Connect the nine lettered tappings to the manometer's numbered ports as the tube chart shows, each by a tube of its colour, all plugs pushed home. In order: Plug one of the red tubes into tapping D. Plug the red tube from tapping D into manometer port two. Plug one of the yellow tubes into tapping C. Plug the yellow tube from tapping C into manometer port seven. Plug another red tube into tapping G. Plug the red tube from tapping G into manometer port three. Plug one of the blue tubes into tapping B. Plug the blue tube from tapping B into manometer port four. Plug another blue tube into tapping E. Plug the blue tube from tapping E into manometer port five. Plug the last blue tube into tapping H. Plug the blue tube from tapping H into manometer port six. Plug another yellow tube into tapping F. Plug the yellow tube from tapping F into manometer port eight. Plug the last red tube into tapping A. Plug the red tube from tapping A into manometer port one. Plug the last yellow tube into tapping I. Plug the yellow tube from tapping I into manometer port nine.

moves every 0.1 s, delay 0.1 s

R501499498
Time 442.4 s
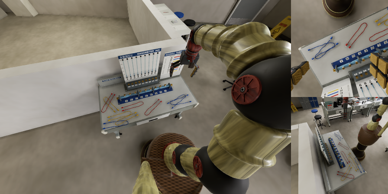C560 R562632366500600499401500510132e550532266

B502500504
B508500514
R501498500 B515499528
B523499541
B529500553
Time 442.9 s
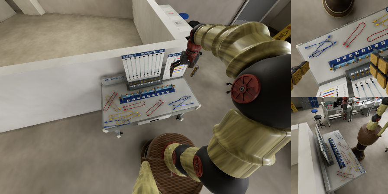C560 R562632367500600500401500510132e550532268

B534500562
B537500567
B538500568
B537500567
B534500562
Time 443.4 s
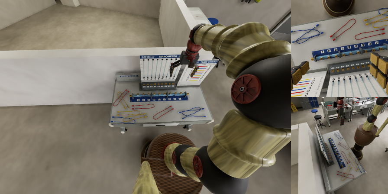C560 R562632365500600499401500510132e550532265

B530500554
B524499543
B517499530
B508500515
hold
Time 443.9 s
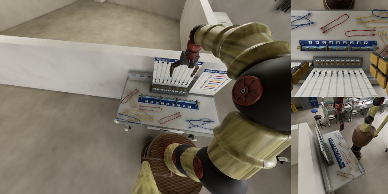C560 R562632364500600499401501510132e550532263

hold
hold
hold
hold
hold
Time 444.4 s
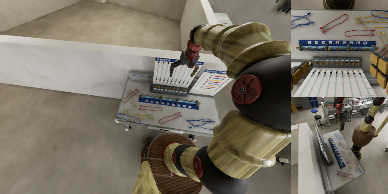C560 R562632366500600499401500510132e550532266

hold
hold
hold
hold
hold
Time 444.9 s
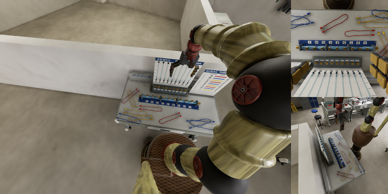C560 R562632366500600499401500510132e550532266

R501501499
R501505499e500507504
R501509498e500512504
R501513498e500517504
R501515498e500519504
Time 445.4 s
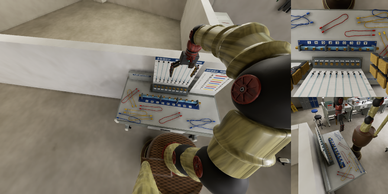C560 R562632366500600499401500510132e550532266

R501519498e501522504
R501522499e501523505
R501525499e501523506
R501524499e501523506
R501521498e500523504
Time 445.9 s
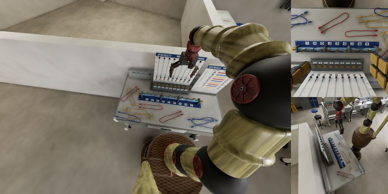C560 R562634366500600499401500510132e550532266

R501520498e500523504
R501519498e500522504
R501519499e501522505
R501519499e501522504
R501520499e501522504
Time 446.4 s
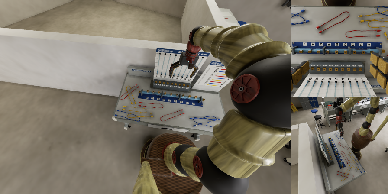C560 R562634366500600499401500510132e550532266

R501519498e500522504
R501519498e500522504
R501518498e500522504
R501520499e501522504
R501520499e501522504
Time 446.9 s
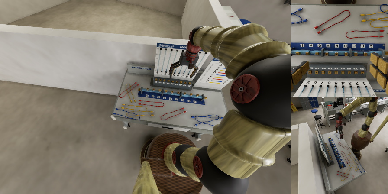C560 R562634366500600499401500510132e550532266

R501520499e501522504
R501519499e500522504
R501519498e500522504
R501519498e500522504
R501518499e500522504
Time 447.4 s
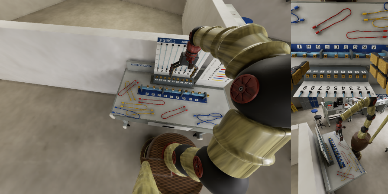C560 R562634366500600499401500510132e550532266

R501518499e500522504
R501520499e500522504
R501520499e500522504
R501520499e500522504
R501518498e500521503
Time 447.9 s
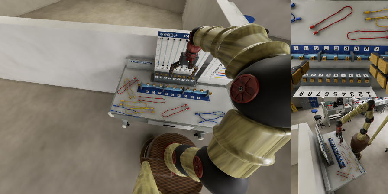C560 R562634366500600499401500510132e550533267

R501519498e500521504
R501518499e500521504
R501518499e500521504
R501517499e500521503
R501519499e500521503
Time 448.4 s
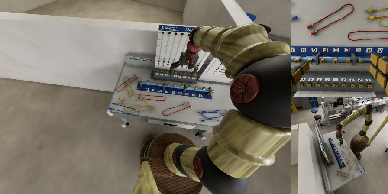C560 R562634366500600499401500510132e550533267

R501519499e500521504
R501518499e500520504
R501517498e500520503
R501518498e500520503
R501518499e500520503
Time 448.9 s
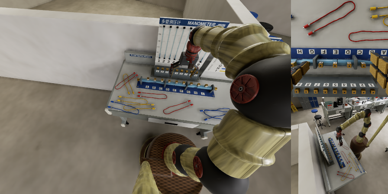C560 R562634366500600499401500510132e550533267

R501515499e500520503
R500511499e500519502
R500507499e500514502
hold
hold
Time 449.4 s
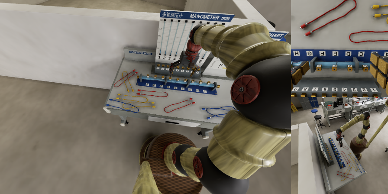C560 R562632366500600499401500510132e550532266

R500499499500499500460
R495502499500496500460
R487505499500492501460
R475509500500485501500
R464512501501478502460
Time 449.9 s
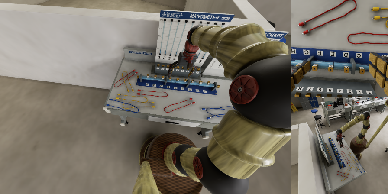C560 R556634366500600499400500498122e549533267

R453515502501471502460
R447517502501467503460
R444519502502465503460
R444520502502465503460
R443519502502465504460
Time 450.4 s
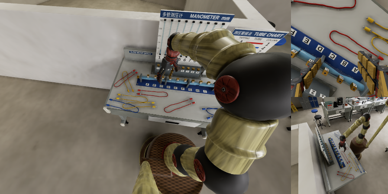C560 R529644368497600500417497444077e543535271

R443519502503465504460
R444519502503465503462
R445518502503466503500
R450516502503469503500
R458514501503473503500
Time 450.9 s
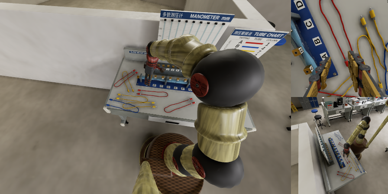C560 R501654370493600500464498407032e535539279

R470509501503481503500
R481505500502488503500
R491502499501494502500
hold
hold
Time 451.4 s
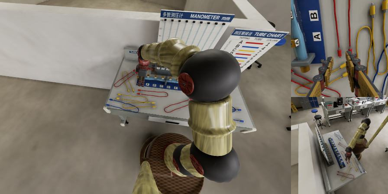C560 R491658370490599501485499401030e532541282

hold
hold
R501498499
R502497499
R502496499
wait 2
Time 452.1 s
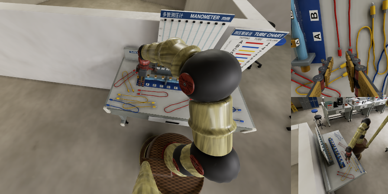C560 R492657370489599501484499401030e532540281

hold
R500508499500499500497
R498518499
R497533499500498500500
R495541499500497500500
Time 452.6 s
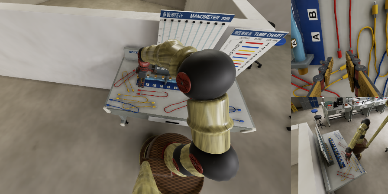C560 R491664371490599501486499401030e530543285

R496542498
R497533499501498500500
R500522498
R501514498
R501508499
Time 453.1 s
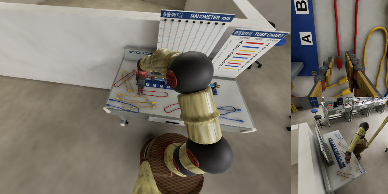C560 R489681370490600501489500401027e527548291

R501505499
hold
R501500499
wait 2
R501500499500500501473
hold
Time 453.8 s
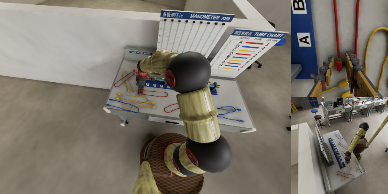C560 R489682370490599501489499401027e527549292

hold
hold
hold
hold
hold
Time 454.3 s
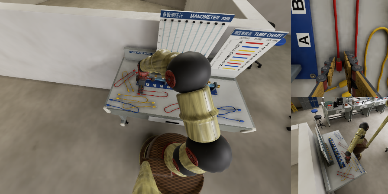C560 R489683370489599500489499401014e527549293

hold
hold
hold
hold
hold
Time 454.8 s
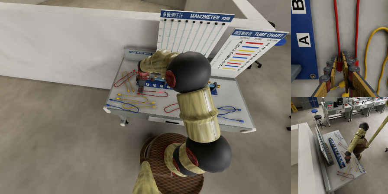C560 R489683370489599500489499401012e527549292

hold
hold
R501491499
R502483499501499499500
R507470500503497497500
R514461500506494495500
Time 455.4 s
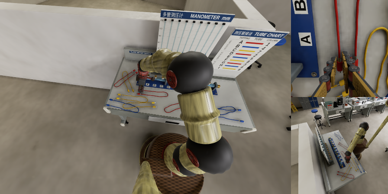C560 R490679370490600501490500401012e528546288

R524452502510490492500
R533448502513487488500
R540447503515484484500
R544448504516483481500
R545449505516482478500
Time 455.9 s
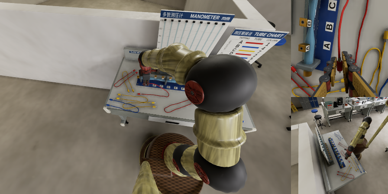C560 R505655372506597522514521403012e536536269

R545449505515482477500
R544452505514483476500
R543456505514484476500
R540468507514484477500
R536479508514484478500
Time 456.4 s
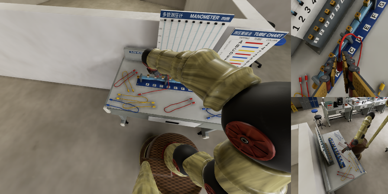C560 R527631375531581551553530421012e543532250

R530494509514485480500
R525503510515486481500
R522509510514487482500
R520511509513488482500
R521512509514489482500
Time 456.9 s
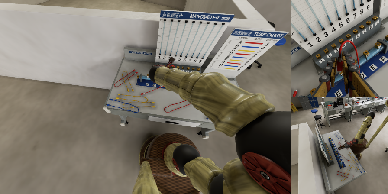C560 R541631380538554575580523444012e545538245

R522514510515490481500
R521519510514491480500
R520524509513492480500
R515527507511494483500
R511529504509496488500
